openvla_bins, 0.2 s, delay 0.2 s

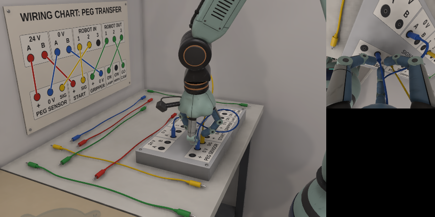R 94 77 808, 8 83 54, 36 -53 76, 19, tips 0 -18 133, 14 9 132, -15 9 132. Base. Camera 436, -1 -93 -36

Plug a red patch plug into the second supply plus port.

127 87 112 128 128 128 111 128 117 135 143 137 139 113 137 139 128 128 128
